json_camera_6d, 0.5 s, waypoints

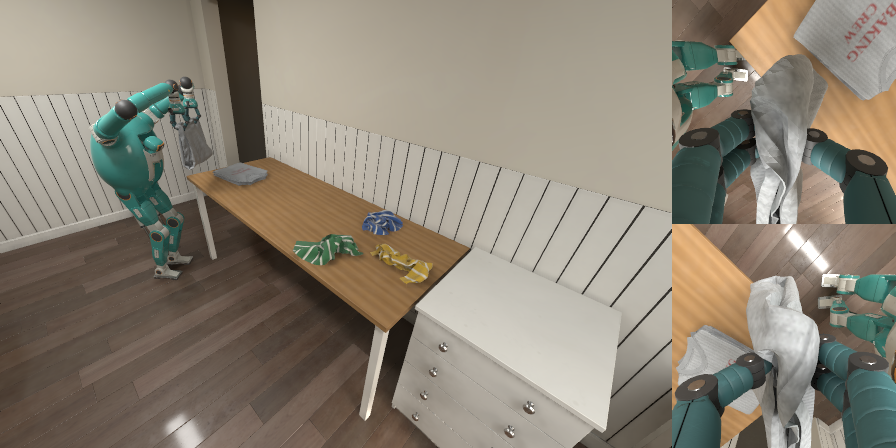R -951 -587 1723, -4 85 52, -100 -2 -5, 5, tips 0 -12 144, 12 11 145, -12 10 145. L -956 -689 1885, -5 86 51, 100 2 5, 3, tips 0 8 143, 12 -12 146, -12 -11 146. Base. Camera 1666, 5 -85 -52
{"right": {"position": [-0.951, -0.587, 1.723], "rotation": [0.038, 0.520, -0.854, -0.998, -0.016, -0.054], "gripper": 0.005, "thumb": [0.000, -0.012, 0.144], "index": [0.012, 0.011, 0.145], "middle": [-0.012, 0.010, 0.145]}, "left": {"position": [-0.956, -0.689, 1.885], "rotation": [-0.031, -0.508, 0.861, 0.998, 0.024, 0.051], "gripper": 0.003, "thumb": [0.000, 0.008, 0.143], "index": [0.012, -0.012, 0.146], "middle": [-0.012, -0.011, 0.146]}, "base": [0.000, 0.000, 0.000]}

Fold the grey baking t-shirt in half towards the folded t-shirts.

{"right": {"position": [-0.949, -0.586, 1.722], "rotation": [0.038, 0.522, -0.852, -0.998, -0.022, -0.058], "gripper": 0.000, "thumb": [0.000, 0.005, 0.135], "index": [0.012, -0.002, 0.140], "middle": [-0.012, -0.002, 0.140]}, "left": {"position": [-0.955, -0.688, 1.884], "rotation": [-0.032, -0.509, 0.860, 0.998, 0.024, 0.052], "gripper": 0.000, "thumb": [0.000, -0.007, 0.135], "index": [0.012, 0.003, 0.140], "middle": [-0.012, 0.002, 0.140]}, "base": [0.028, -0.033, 0.016]}
